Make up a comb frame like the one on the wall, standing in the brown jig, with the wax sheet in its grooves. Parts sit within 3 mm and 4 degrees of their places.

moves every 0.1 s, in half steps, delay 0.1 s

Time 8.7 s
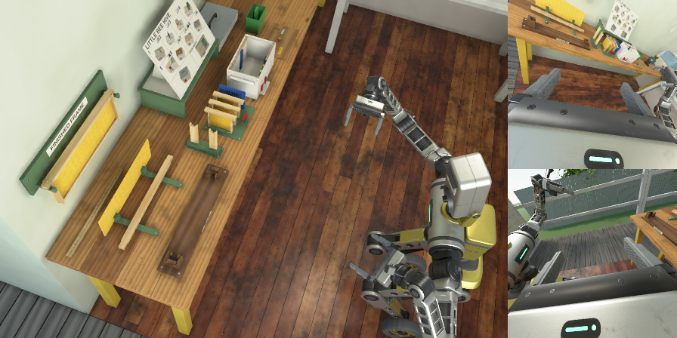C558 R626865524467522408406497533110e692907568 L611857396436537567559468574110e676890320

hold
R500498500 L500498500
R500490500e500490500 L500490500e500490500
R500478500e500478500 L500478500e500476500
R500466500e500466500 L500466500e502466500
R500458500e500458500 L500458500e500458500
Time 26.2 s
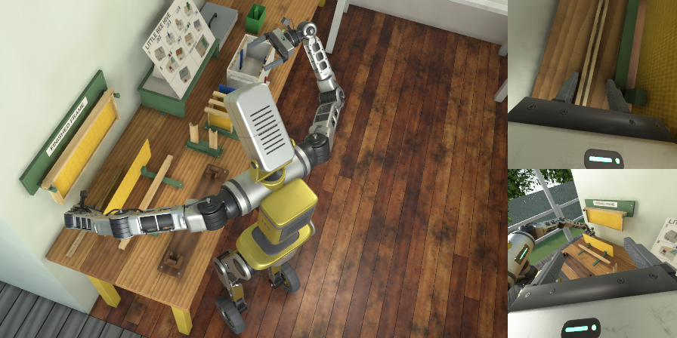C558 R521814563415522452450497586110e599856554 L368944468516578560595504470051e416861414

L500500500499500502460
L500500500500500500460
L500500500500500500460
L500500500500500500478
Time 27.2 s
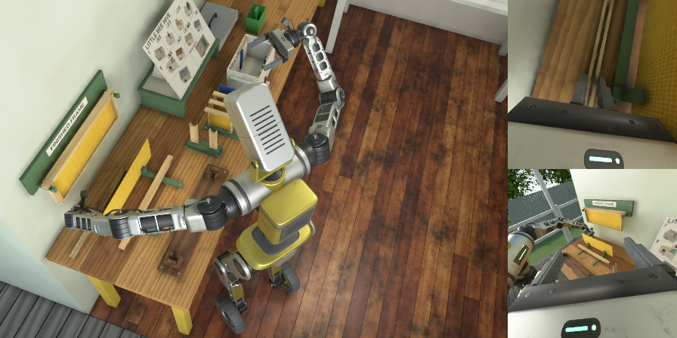C558 R520815564414523455453498588109e600857554 L368943466515579560595504470018e416860412

R484556538489544487490 L477480403501498498500
R484560543489546484500 L485464409502494497500
R485560544489546484475 L495436429504490495500
R488558541488546486500 L510412463502486497500
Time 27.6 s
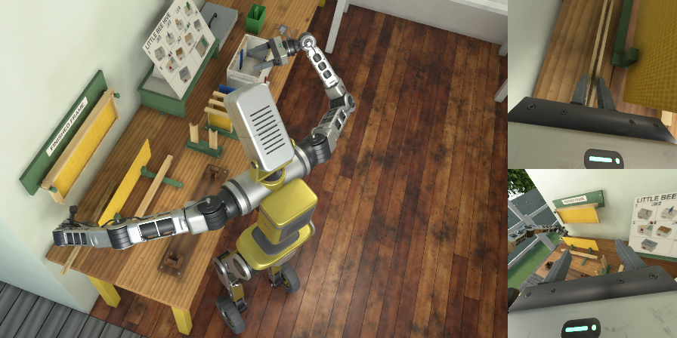C558 R517827572406530481483509598081e611858549 L364937447515578561596503473018e417857402

R488558541488546486500 L522400494504484498500
R489558542489546484500 L527392510507484498500
R490558540489546484500 L529394514505486496500
R493556537489546484500 L535404526504488495500
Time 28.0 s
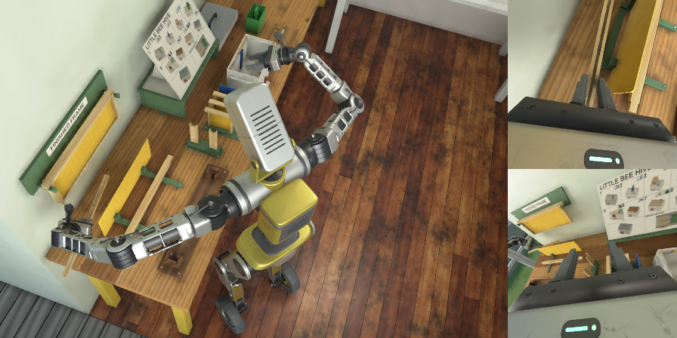C558 R514839581409540510518517597056e617856546 L367916443509576565599502484018e423845382

R496556536488546486500 L542416544502488497500
R498554536488546486500 L551444565498492499500
R501552533488546486500 L557470582496496499500
R503550530488546486500 L560490591494498498500
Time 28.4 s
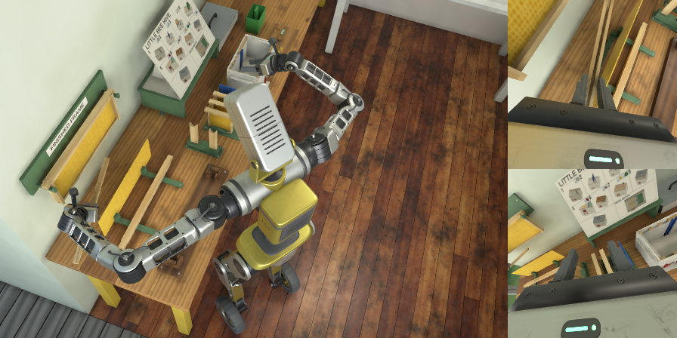C558 R513853589424552538555521581056e615856547 L378898454504575565600501493018e429844373

R506548529488546486500 L561494592493500500500
R510546527488548486500 L562496591494502501500
R511546526488548486500 L565496587494502501500
R513544522488546486500e473508513 L569496585496504499500e473490547
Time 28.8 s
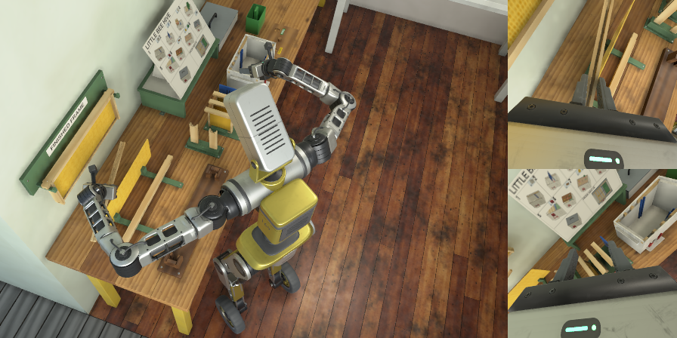C558 R514862595443562554578521559056e609859550 L389897471504578562600501493018e425843377

R516542519488546486500e451514516 L573496583496508499500e472486554
R517542517488546486500e447518515 L576496579496512499500
R517542515487546488500e445514514 L580496574497514500500
R518538516489546487500e449506512 L589496568498518499500
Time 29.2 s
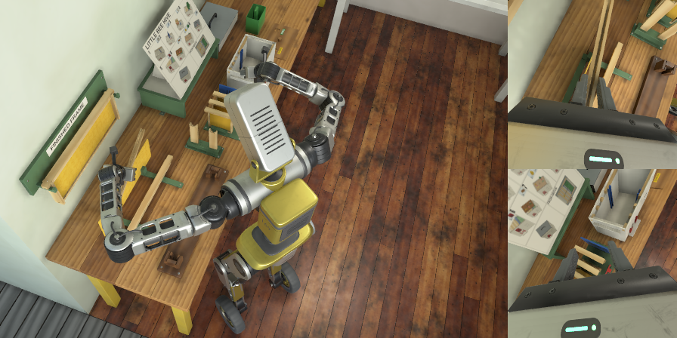C558 R517871599470572563595516527056e598862553 L404896489507581559599500487018e419841389

R519540511488546486500e452498512 L593496563498522499500
R519540511488546486500e456484512 L595498560500526500500
R519538511488546489500e461474513 L598498555501528498500
R516534509490540490500e464476511 L602498550501528498500
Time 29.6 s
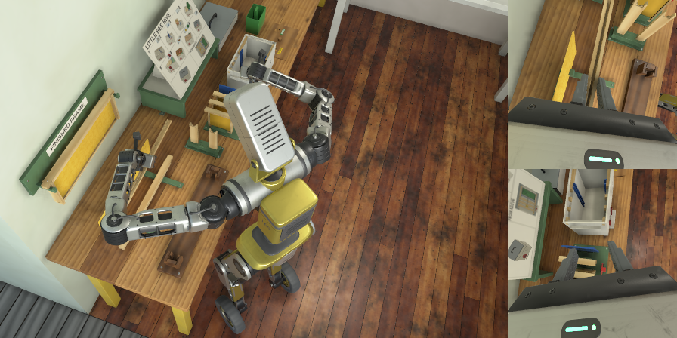C558 R521881602502579561599506488056e586859556 L426896505518581555595500469018e415838405

R512526507492532491500e470482507 L603496546501530498500
R508514503495518494500 L603496546501532498500
L603498546501532498500
L603498546503532500500
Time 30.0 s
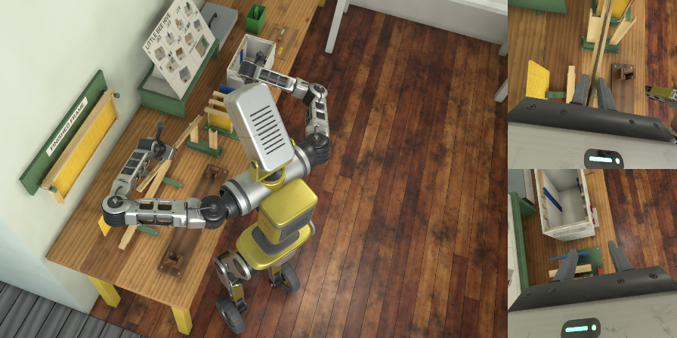C558 R524885604518582555595500469056e582857557 L445895514529581551587499451018e414837417

L603498546503532500500
L601498545501530498500
L600496544501530498500e524500589
L588496540501528498500e526496579
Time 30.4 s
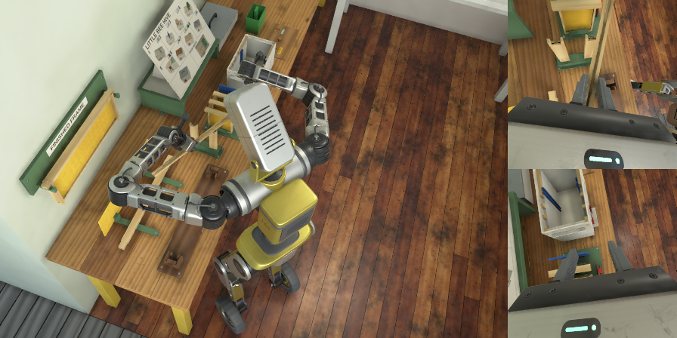C558 R524885603518582555595500469056e582857557 L467895524541580544573499432018e416838436

L571498532503522500500e524504562
L540500517503512500500e516506536
L514500505500504500500
hold
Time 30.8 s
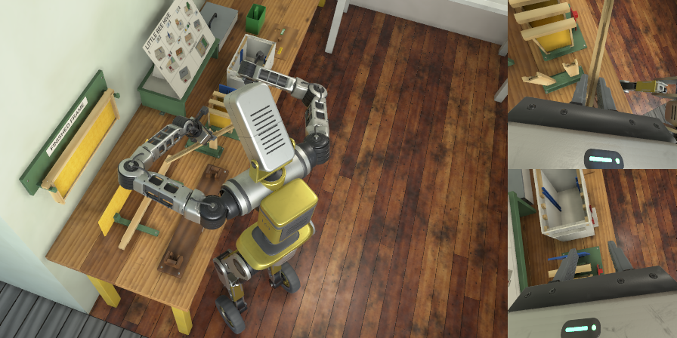C558 R524885604518582555595500469056e582857557 L482894531548580537562500421018e420838449

hold
B499500501
B497500507
B493500519
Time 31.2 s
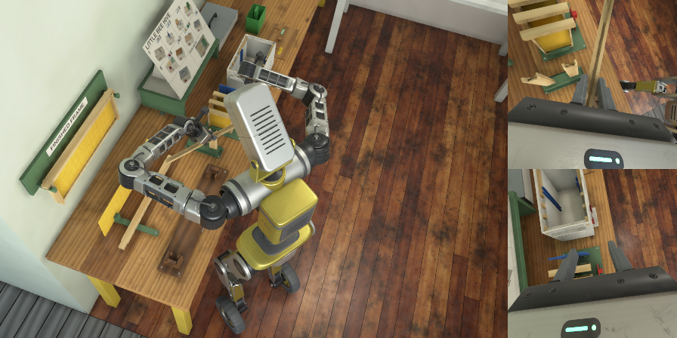C558 R523885603518582555595500469056e582857557 L482894531548580537562500421018e420838449

R498498499 B488500533
R497498498 B483499546
R497498497 L498498496 B478499557
B475498566
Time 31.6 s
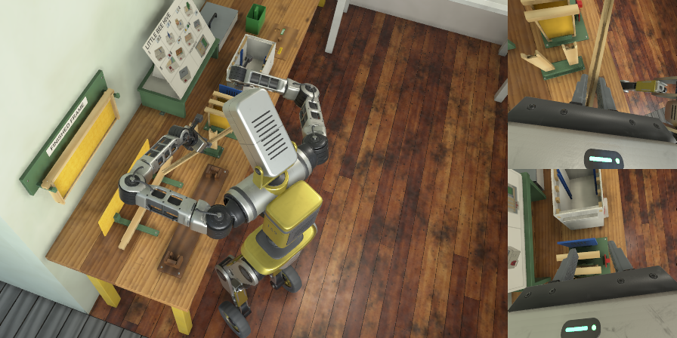C558 R509885596512582556598500480056e574857557 L476894520543580542570500429018e423838435

B473498571
R500500500 B472498574
R498500501 B472498575
L500500500 B473498573
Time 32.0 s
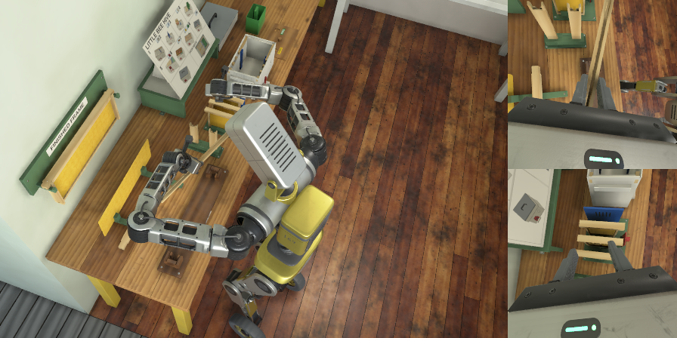C558 R485885577500582557600500501056e557857553 L469894495533580550584500445018e435838402

R500500500 B475498568
B478499561
B481499551
R501500502 B485500539
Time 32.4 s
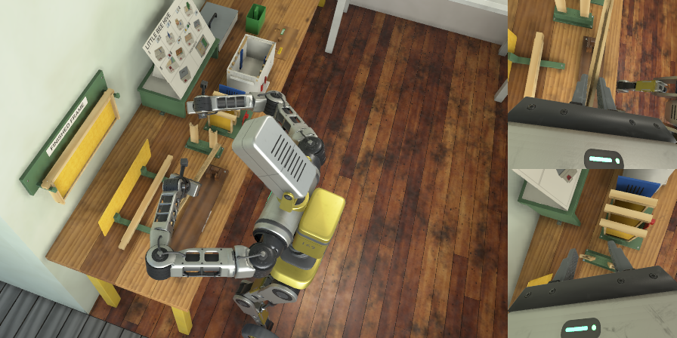C558 R466885556488582556598500521056e541857546 L467894473523580556593500462018e452838373

L501500502 B490500526
R501502504 B496500512
R501502504 L500500504
hold
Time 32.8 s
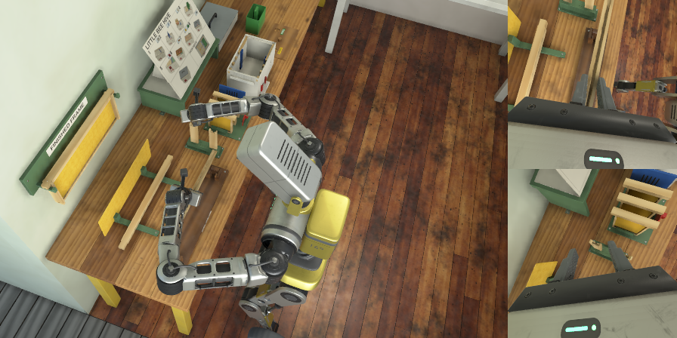C558 R461885548485582555596500527056e535857542 L467894465519580557595500469018e461838363

hold
hold
hold
hold
R498514501500514500500e487496494 L499526498
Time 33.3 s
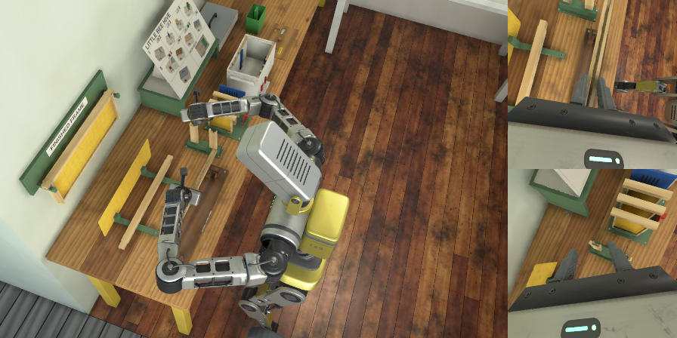C558 R461885549485582555596500527056e536857543 L467894466519580557595500468018e461838363

R494530500500528500500e474494486 L499554498501500502500
R489540500500538500500e465492479 L501576496503498501500
R490544502500544500500e459486475 L501582496
R492546501500546500500e457488471 L500586494501498502500
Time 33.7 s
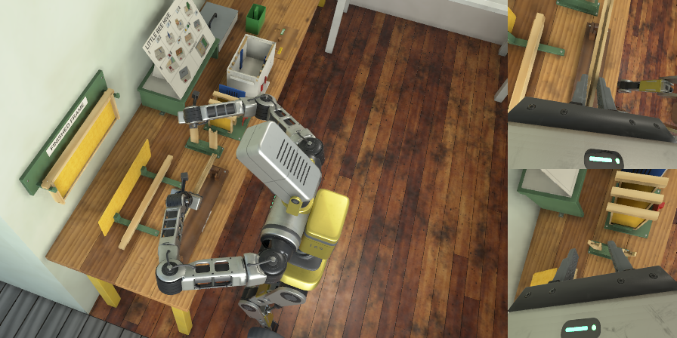C558 R460891549495582557600500510056e531856540 L467904465518579558595501469018e461842364

R492546501500544500500e456494467 L499586496501498504500
R491540499500540500500e462502465 L499576496
R493532498501534502500e465504468 L501562496
R497520499501520502500 L499536498501500502500
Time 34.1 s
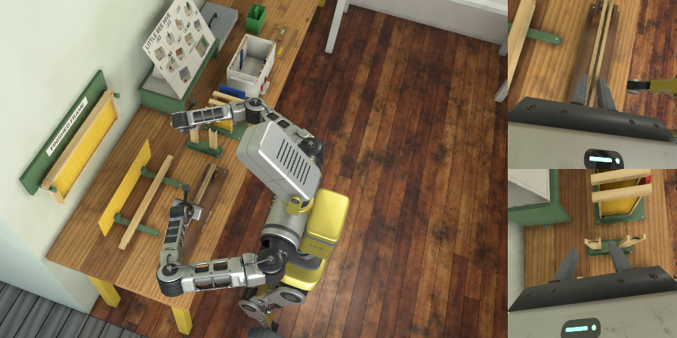C558 R458900549513582556597500477056e522855533 L467922464517579559595502470018e461851365

R498508501500508500500 L499516498
L500502500
hold
R500500500 L500500500
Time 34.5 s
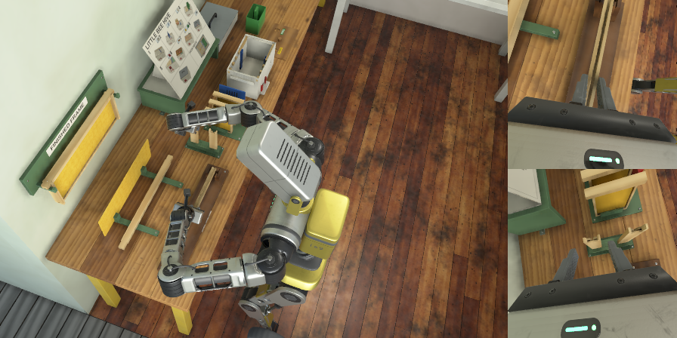C558 R458903549519582554595500468056e519855530 L467927464516579559595503470018e461854366

hold
L500502500
L502510499
L503518501
L503526501
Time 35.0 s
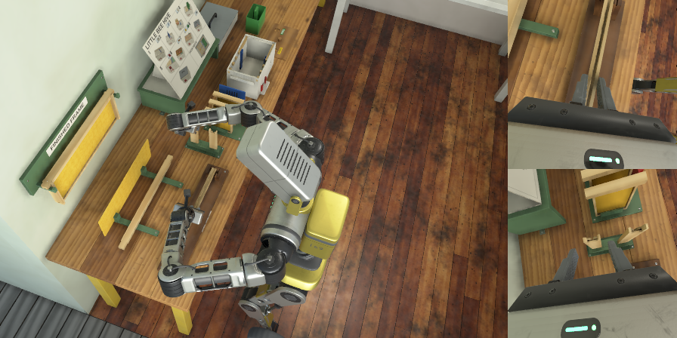C558 R458903549518582554595500468056e519855530 L467928464516579559595503470018e461855366

L500528500
L500530500
L500530500
L500532500
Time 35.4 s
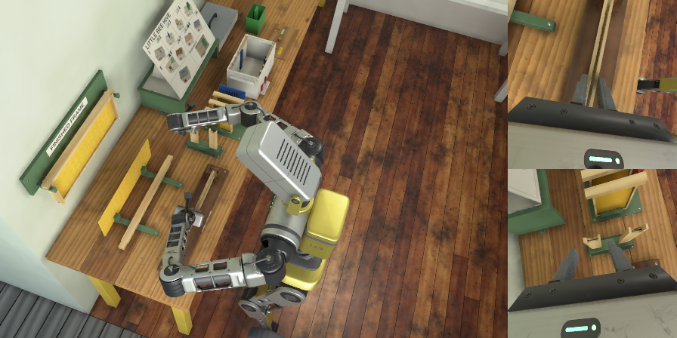C558 R458903549518582554595500468056e519855530 L468934464516579559595503470018e462858367

L500530500
L500520500
L500510500
hold
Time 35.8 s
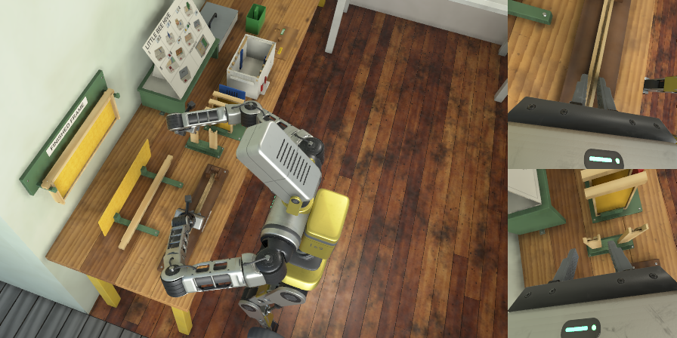C558 R458903549518582554595500468056e519855530 L467940464516579559595503470018e463862368

hold
R503520509 L500504500500500500523
R508538521500500500497 L499498498
R510548528 L498468494
R510546526 L495436487
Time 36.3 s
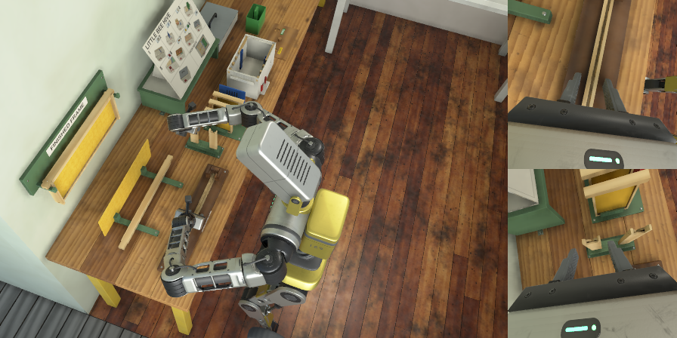C558 R459908552519582554595500468053e520858531 L467939464516579559595503470041e462861367

R509546524 L490414478500498500500
R508542523 L483410470502494499505e498444454
R505528515 L466422455504488499500
R505512507500500500460 L450438439504482499505
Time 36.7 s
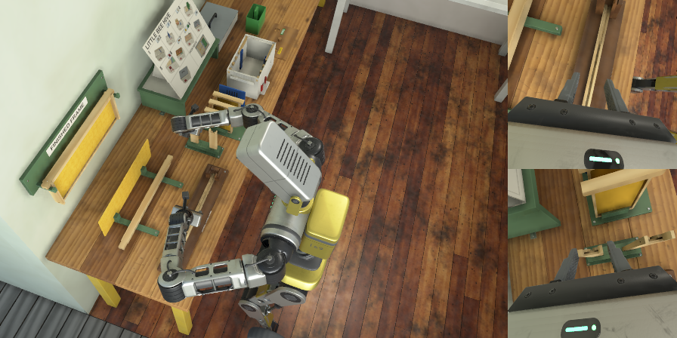C558 R460916557519582554595500468053e521861531 L465923460515579560596504472046e462852360

R500502500500500500460 L439452431506478498500
R500500500500500500464 L435460428506474500505
L434464428506474500500
R500500500 L434462428506474500505
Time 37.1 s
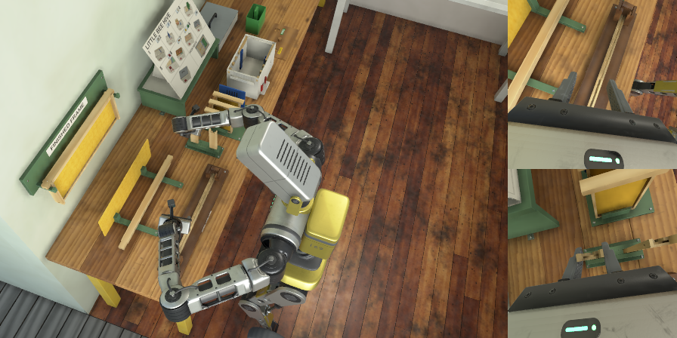C558 R461918557519582554595500468034e522861531 L453912445505576565599504488056e467847344

L433462427506474498500
L433464427506474498504e534486447
L433464427506474500500
L433464427506474500505
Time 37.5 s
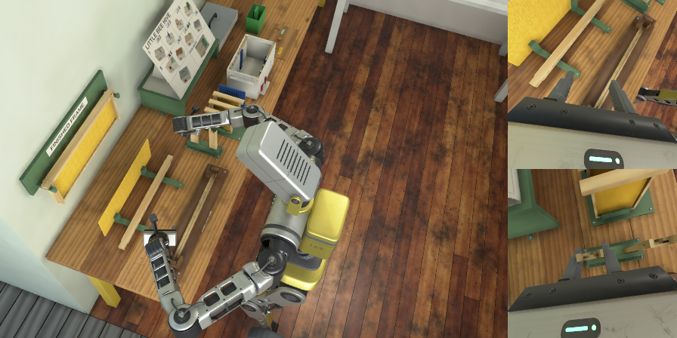C558 R461918557519582554595500468035e522861531 L439904429493573568600503507065e474844330

L433462427506474500500
L433464427506474500500
L432464425506474500500
L435464426506474500500
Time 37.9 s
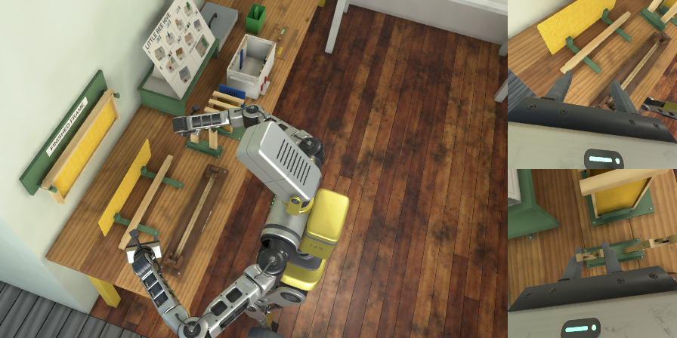C558 R461918557519582554595500468035e522861531 L425896413480570569596502527070e482843322

L443468436504476499500
L454474449504482499500
L475486471502490499500
L490496491
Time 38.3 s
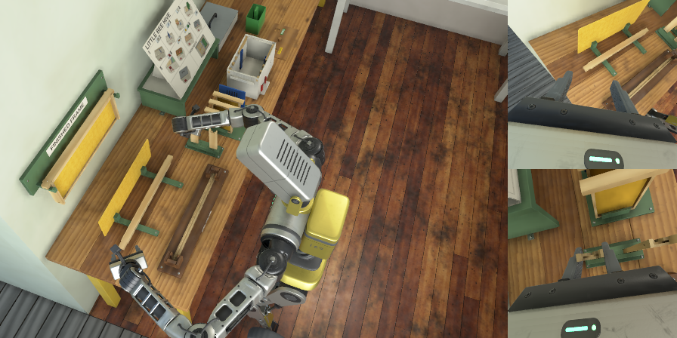C558 R461918557519582554595500468035e522861531 L413889400469567567591500542070e486843318

hold
hold
hold
hold
R500470500
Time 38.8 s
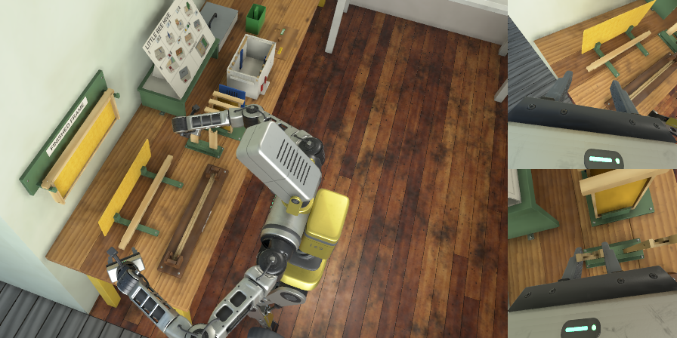C558 R461918557519582554595500468035e522861531 L412889398468567566590500544070e486843318

R499438498
R499418498498496501500
R500422494500486500500
R500444483500466500500
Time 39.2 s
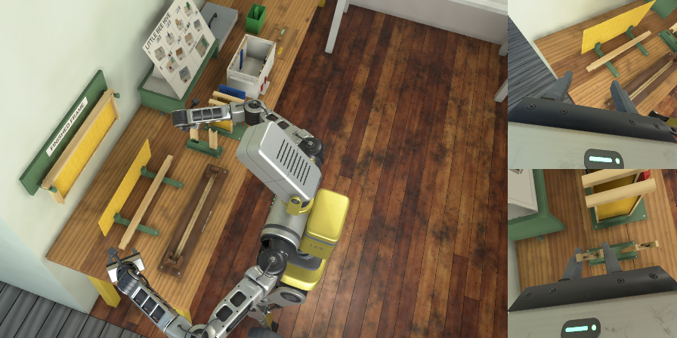C558 R461905557517582554596500470035e523857533 L412889398468567566590500544070e486843318

R500470470500446500500
R500488464500438500500
R499498462500436500500
R499502462500434500500
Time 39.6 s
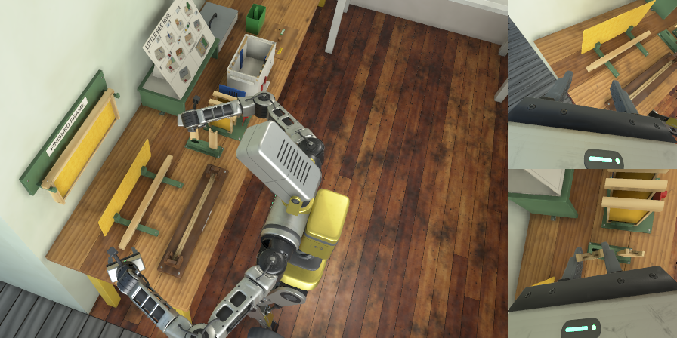C558 R461899551495582557600500509035e531853541 L412889398468567567590500544070e486843318

R500502460500434500500
R499500458500434500500
R499500458499434498500
R501500457499434498500
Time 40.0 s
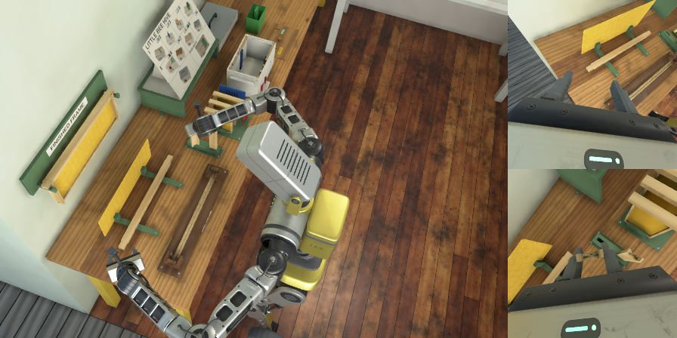C558 R461899542468582548583500555035e542853547 L412889398468567567590500544070e486843318

R503502456498434501500
R506500457498436501500
R506500459500436500500
R509500461500434500500
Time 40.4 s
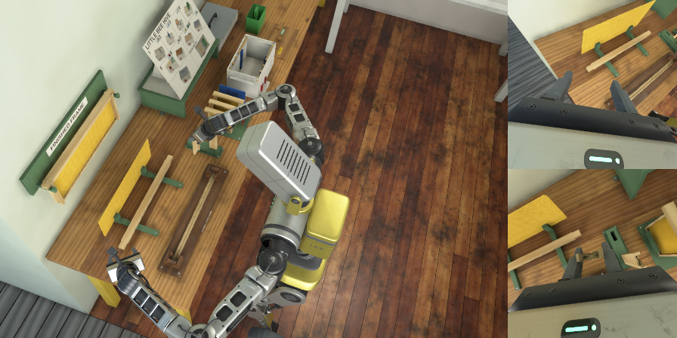C558 R462899532448582524543500590035e555852551 L412889398468567566590500544070e486843318

R516502462500434500500e546484511
R521500465500434500500
R524500468500434500500
R525500470500432500500
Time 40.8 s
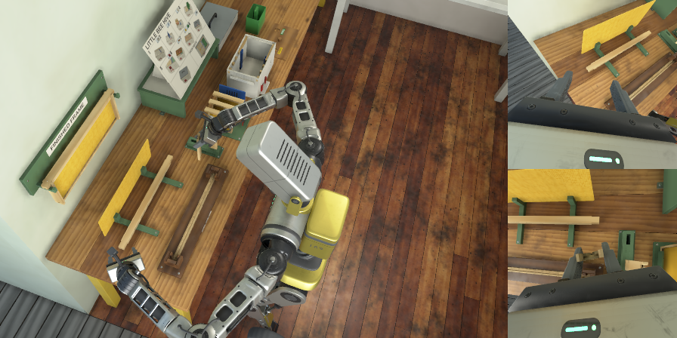C558 R465899525443582501501500600035e562850553 L412889398468567566590500544070e486843318

R528500471500432500500
R530500470500434500500
R530500470500434500500
R532500471500432500500
